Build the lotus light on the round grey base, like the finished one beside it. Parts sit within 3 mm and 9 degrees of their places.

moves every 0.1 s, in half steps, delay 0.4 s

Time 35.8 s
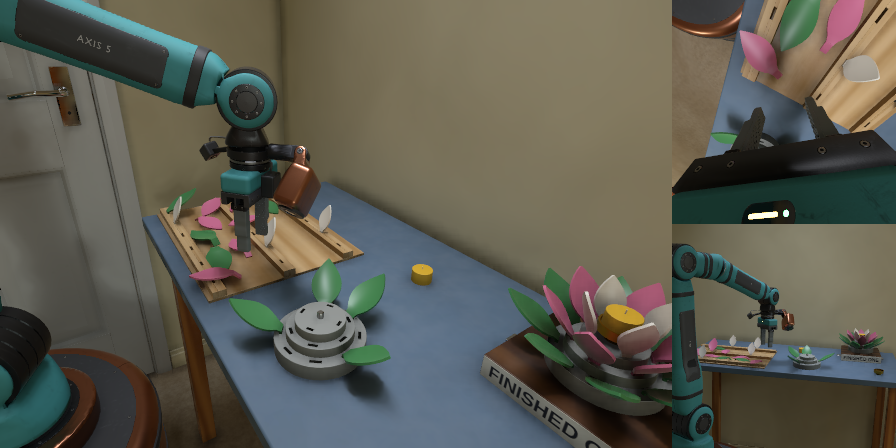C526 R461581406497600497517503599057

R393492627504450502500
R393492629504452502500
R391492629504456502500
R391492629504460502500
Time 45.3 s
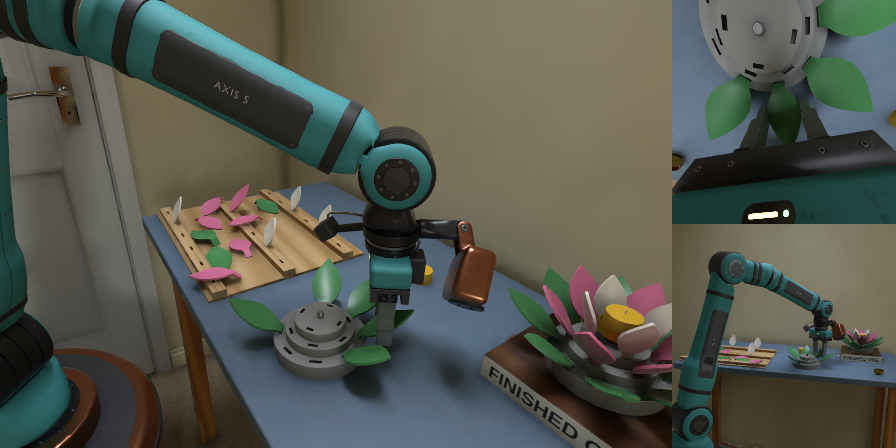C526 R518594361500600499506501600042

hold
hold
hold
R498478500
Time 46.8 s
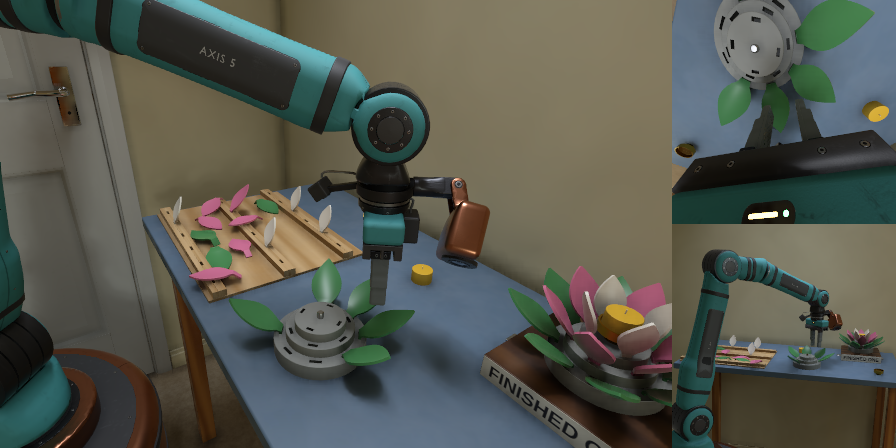C526 R514581369500600499509501600026

R422492641500524500500
R420490643502526500500
R420490643502528500500
R420492643502528500500
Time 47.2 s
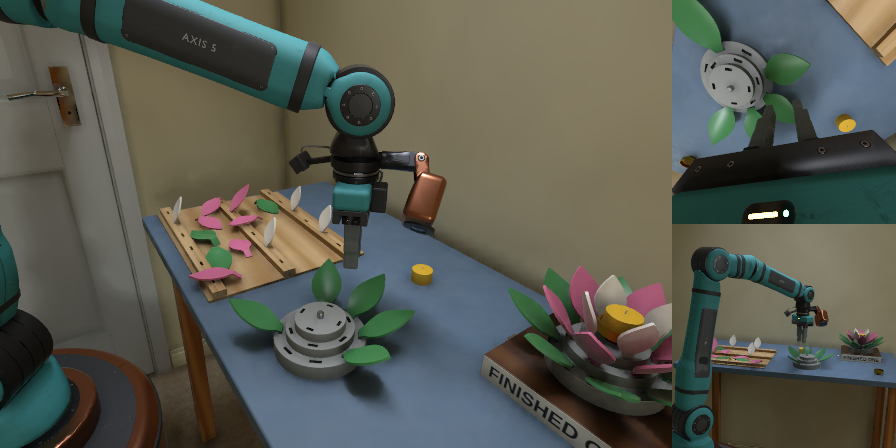C526 R504578388500600499518501598026

R422492645502528500500
R422492645502530500500
R422490645502530500500
R420490643502530500500
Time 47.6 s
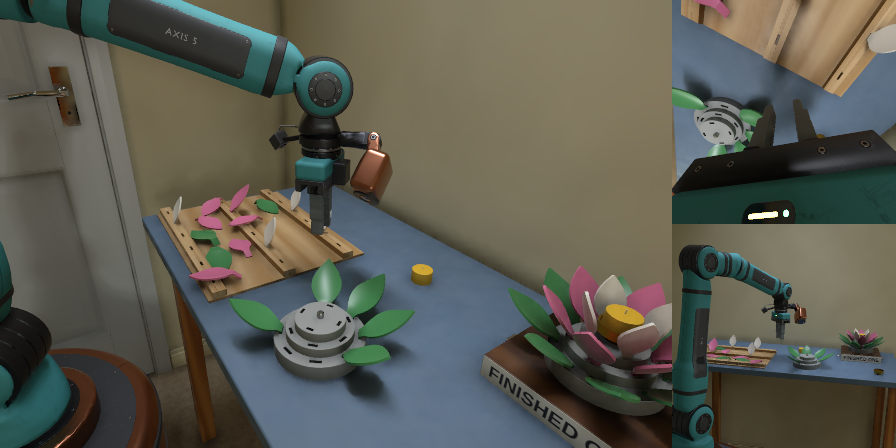C526 R491577412500600499533501594026

R420490643502528500500
R422492643502528502500
R422494643502526502500
R425498639502524502500
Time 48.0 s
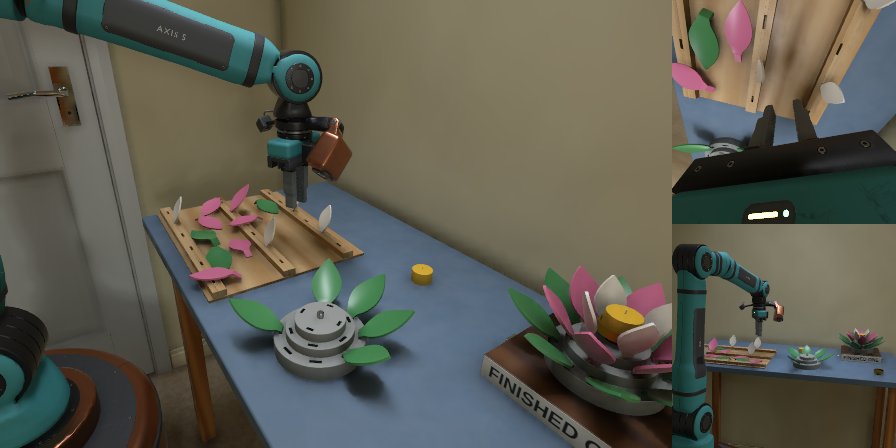C526 R477575438501600499549501587026

R431502626502518500500
R441508608502516500500
R450518591504512500500
R457526579504510502500
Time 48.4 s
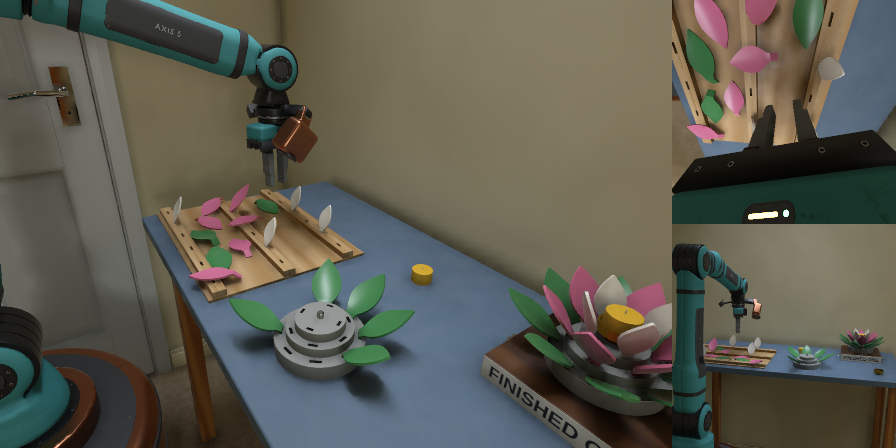C526 R464574462500600499563501578026

R463540570502508502500
R468550560
R477558541
R484554523502502500500
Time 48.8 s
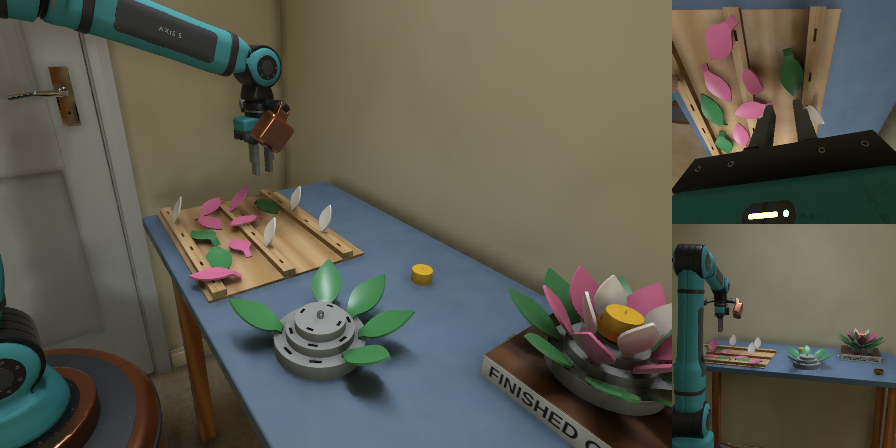C526 R454576481501600500570500572026

R493538510
hold
R498502500
hold
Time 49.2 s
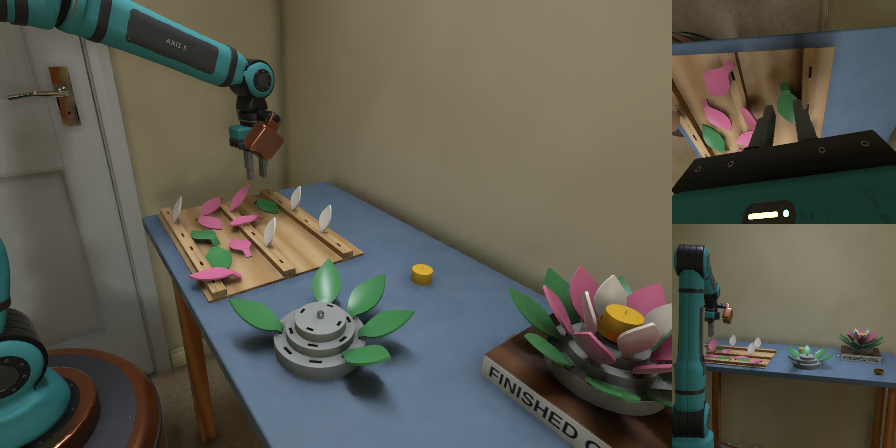C526 R449585491500600500572500570026

hold
R500514498
R500530498
R500546498
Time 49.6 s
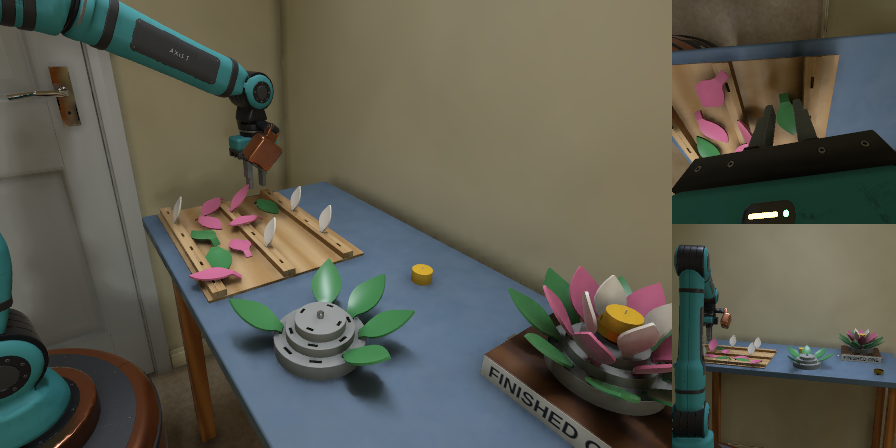C526 R449589492500600500572500569026

R498548498
R498542498
R498532498
hold
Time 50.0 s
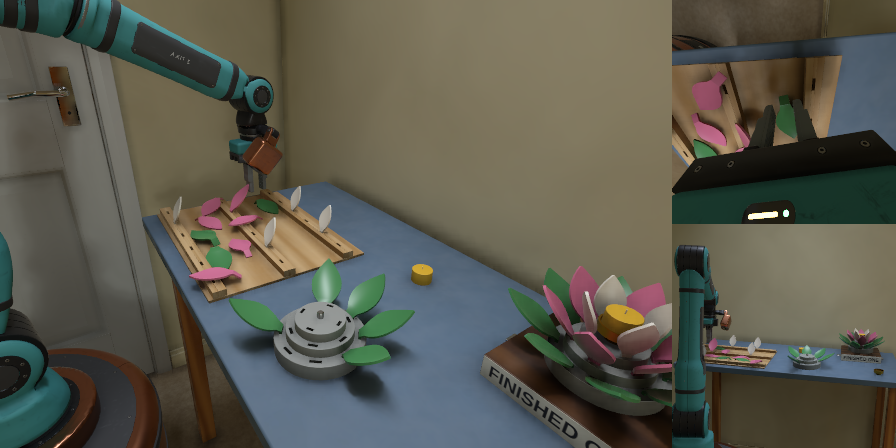C526 R449594492500600500572500569026

R500506498
hold
R498498498500500500484
hold
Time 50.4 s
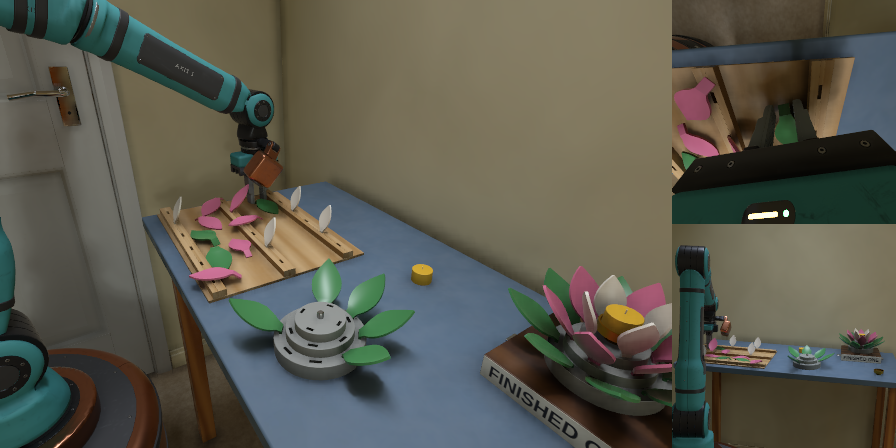C526 R449600492500600500572500569026

hold
hold
hold
hold
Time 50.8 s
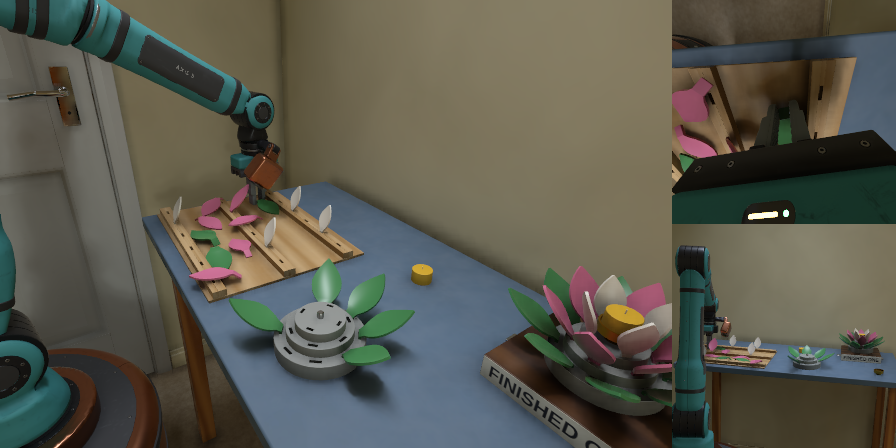C526 R449600491500600500572500569016

hold
R500498498
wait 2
R500488498500498500508
R500480498500500500500
R496476504500506500500
R491480509500516500500
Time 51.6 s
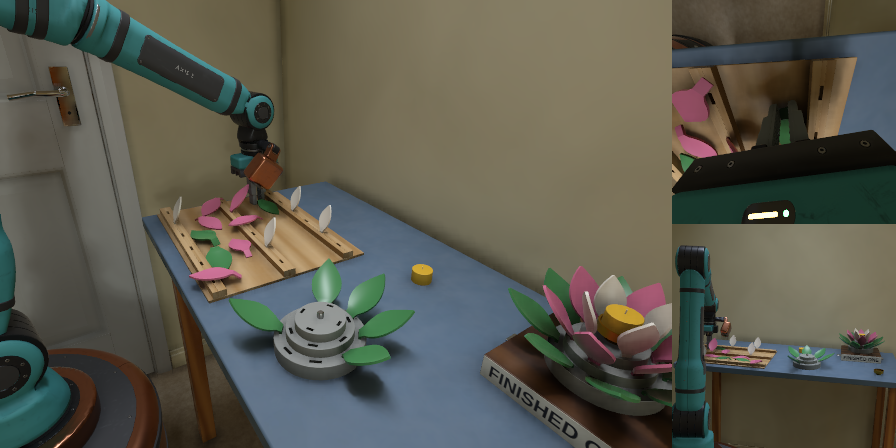C526 R449600491500600500572500569013

R487488517500530500500
R485494521500542500500
R484496523502550500500
R484498523502552500500
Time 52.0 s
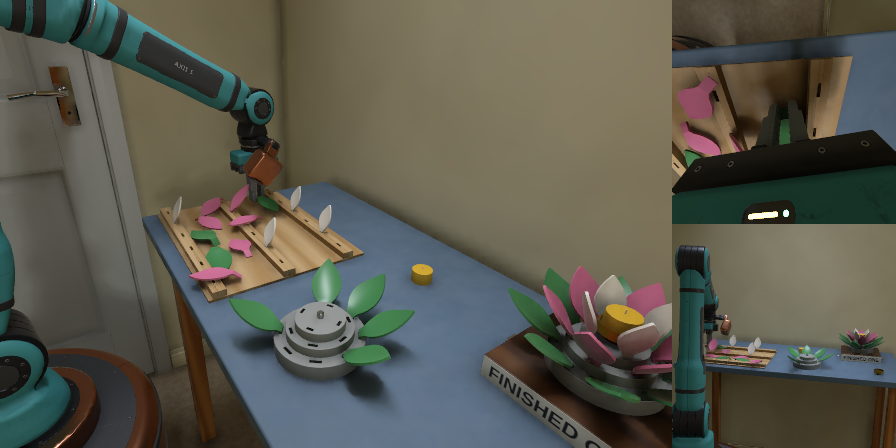C526 R448597492500600500574500567014

R482498523502552502500
R482500523502550502500
R485510521502540502500
R489520515502528500500
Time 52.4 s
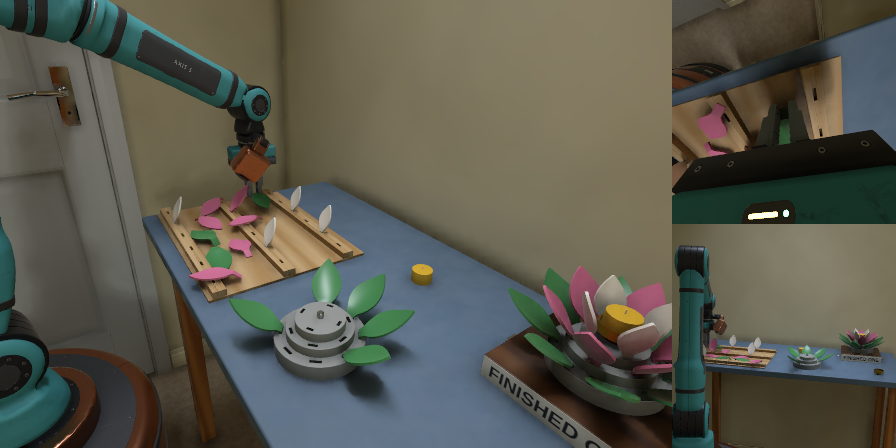C526 R446597496500600501590500544014

R493518510500514500500
hold
R498500500
R498498498500500500512
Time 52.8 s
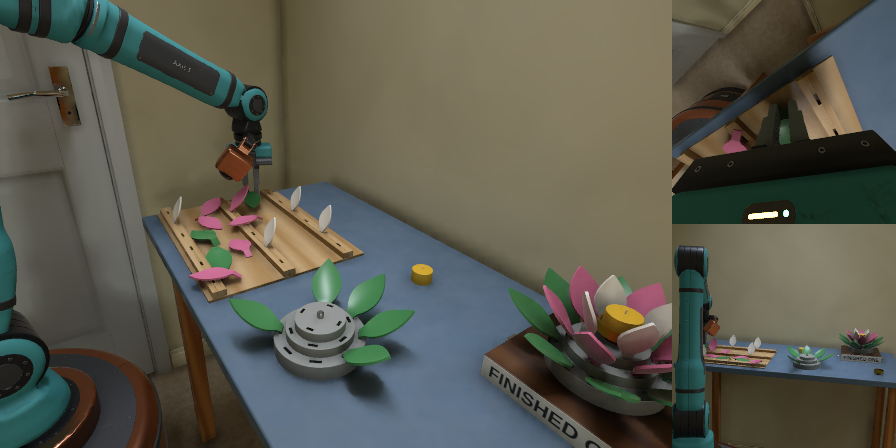C526 R443599500499600501598500519014

hold
R500498498
hold
R500494498
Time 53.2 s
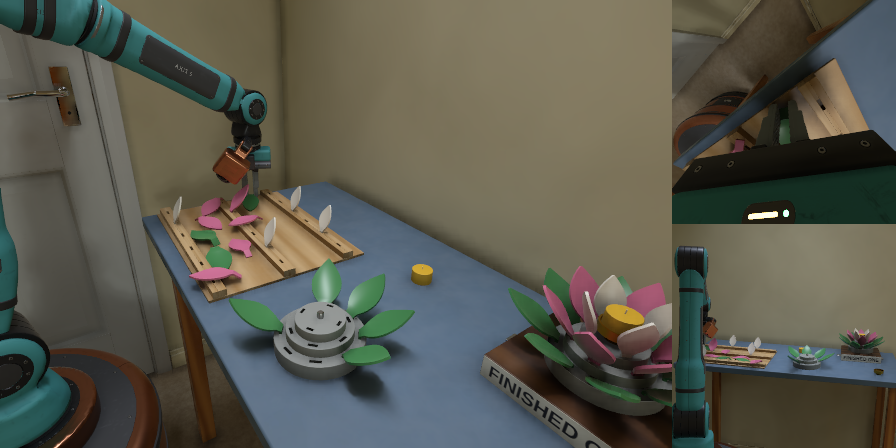C526 R443600501499600501599500517023

R500476498502500500500
R501456492508500501533
R504446470522500503500
R508448446538500507500
R508458436540500507500
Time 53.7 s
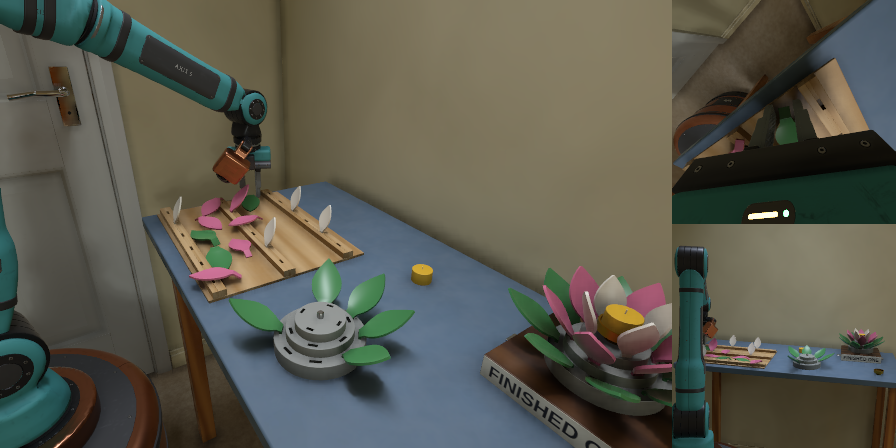C526 R443599501499600501599500517026

R510468445534500504500
R506482464520500501500
hold
hold
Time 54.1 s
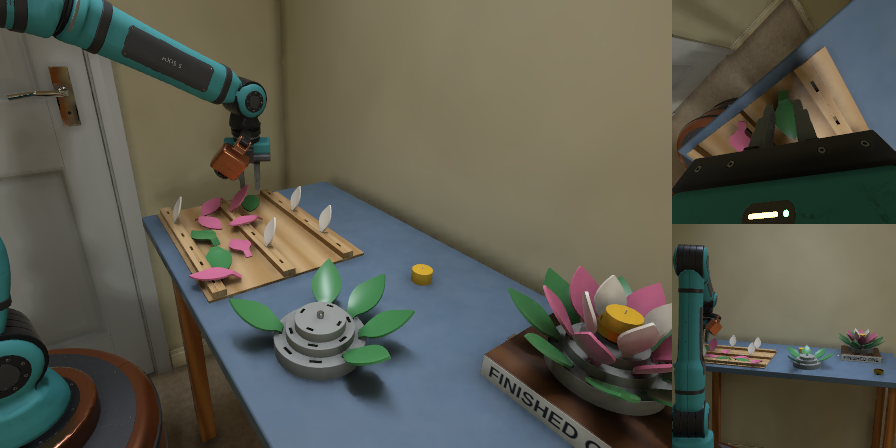C526 R444591494496598519599500517046

hold
hold
hold
R498512500
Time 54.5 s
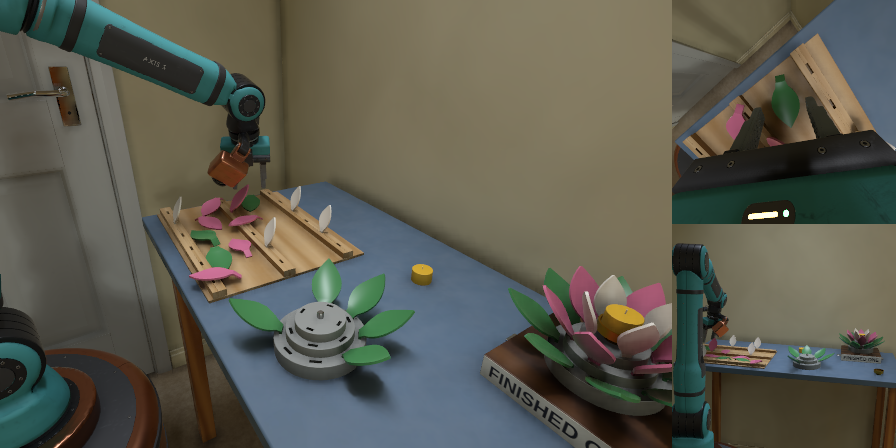C526 R445589489496596527599500517059

R498530500
R498546500
R498550500
R498542500
R498530498
R498516498
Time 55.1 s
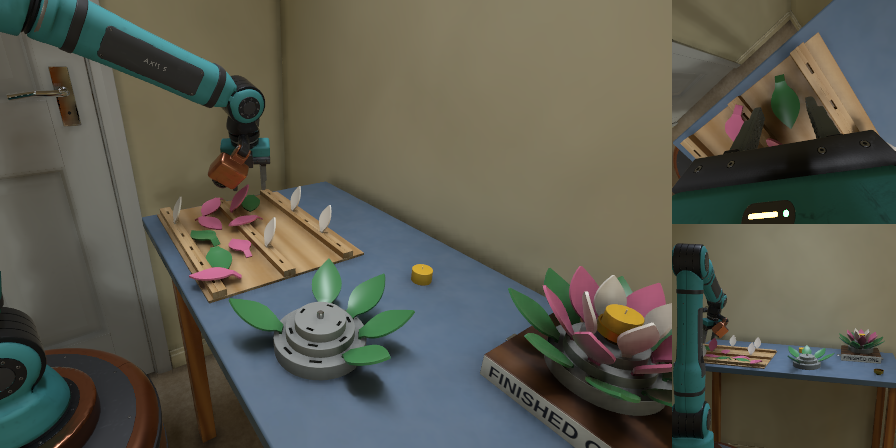C526 R445592489496596527599500517059

R500506498
hold
R500498498500500500480
hold
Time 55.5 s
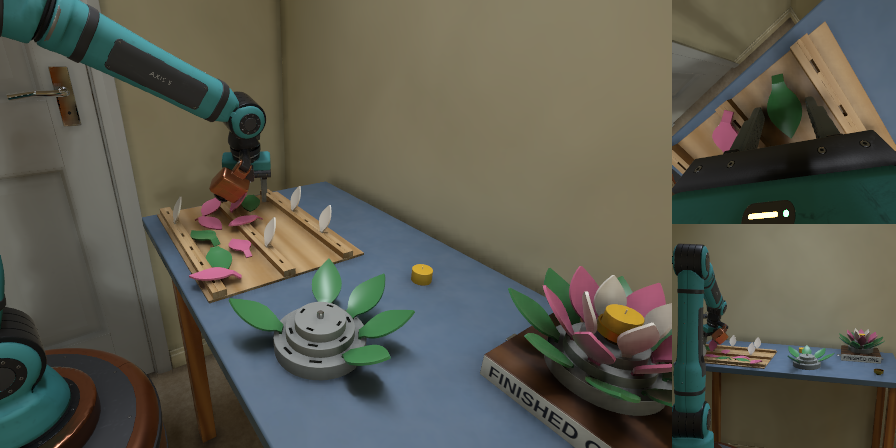C526 R445599490496596527599500517059

hold
R498498500
hold
hold
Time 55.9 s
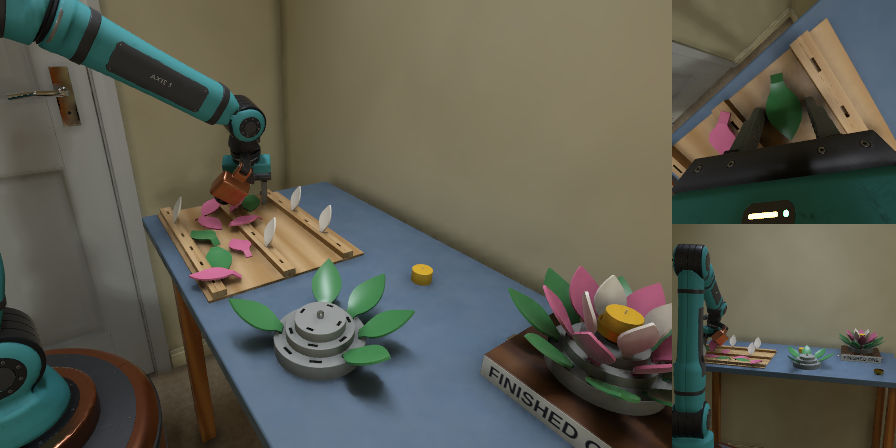C526 R445600489496596527599500517047

hold
R500478498
R500452498
R500412496
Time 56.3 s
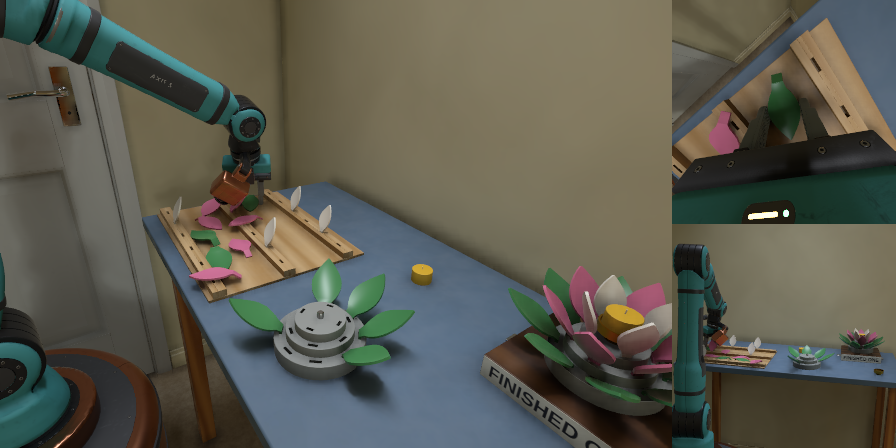C526 R445600490496596527599500517042

R501382492
R505358482
R510348471
R515348449496502500500
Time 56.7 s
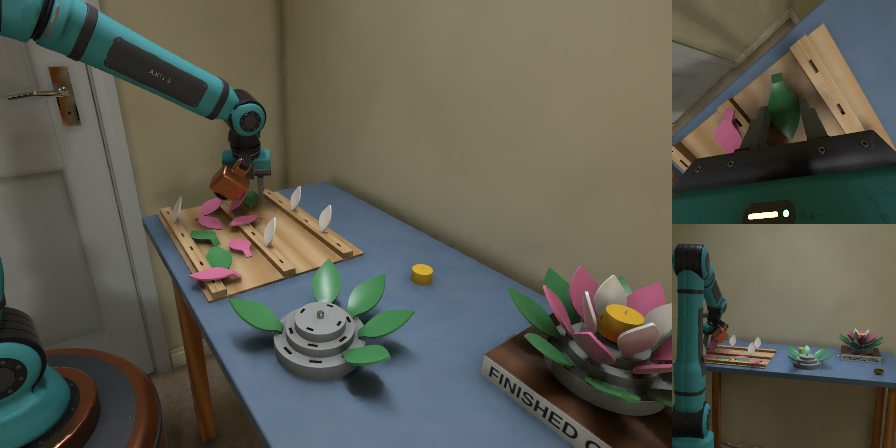C526 R445593489496596527599500517041

R523360425492502501500
R533390394488504501500
R543428369484506501500
R548470351480506501500
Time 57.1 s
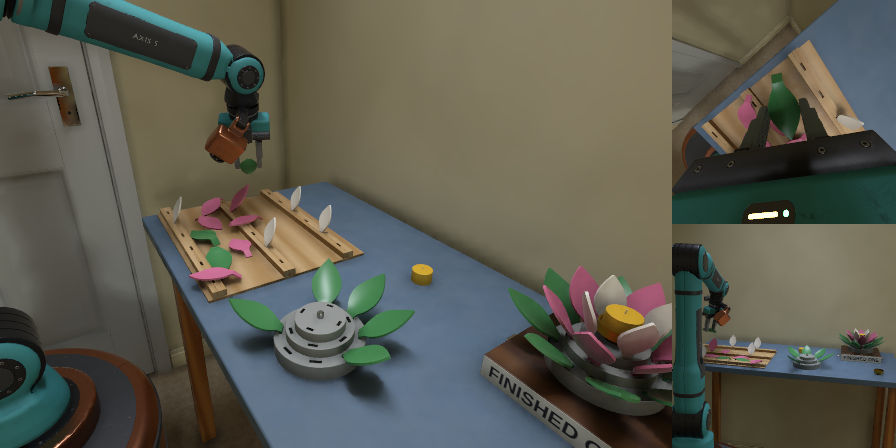C526 R447568485496596527599500517041

R553504343478506501500
R553522339476506500500
R553530337474508500500
R551530335472508500500
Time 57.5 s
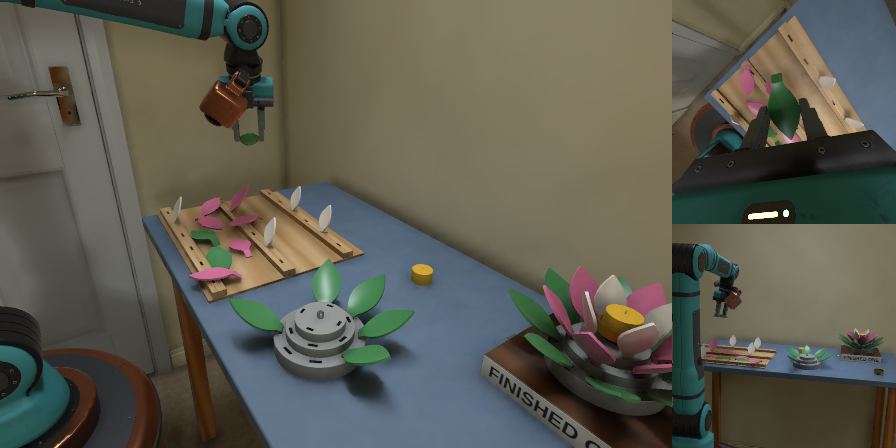C526 R453553464496598519599502514041

R553532335470508498500
R553530335470508498500
R551530335468508498500
R551530335468508498500
